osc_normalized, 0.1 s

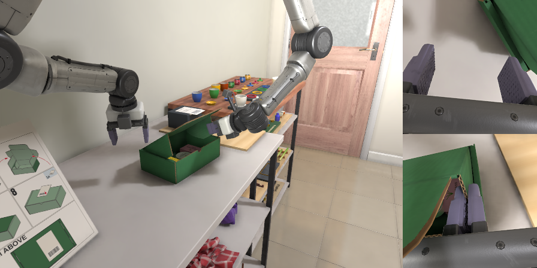R 164 -157 108, 92 3 -40, 2 -100 -2, 2. L 248 127 146, 12 -16 -98, -71 -70 3, 80. Base. Camera -389 576 457, 59 -72 -37, -78 -63 -1

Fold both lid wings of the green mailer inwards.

[0.000, 0.000, 0.000, 0.000, 0.000, 0.000, 0.89, 0.037, -0.008, 0.003, 0.016, 0.087, -0.082, -0.71, 0.000, 0.000, 0.000]
